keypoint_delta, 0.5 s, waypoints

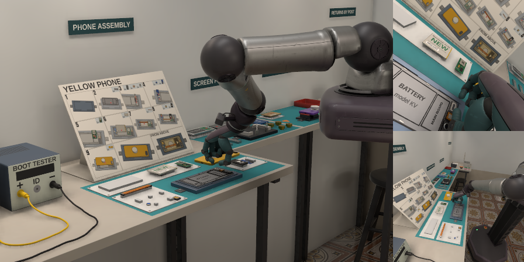R 59 501 1606, 0 100 0, -72 0 69, 9, tips 18 30 106, 18 65 108, 7 43 73, -10 41 65, -22 40 57. Camera 525, 0 24 97, 100 0 0

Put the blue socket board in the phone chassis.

R510490511513500487486500513t497486501i498513500m500500501r500500501l501499503
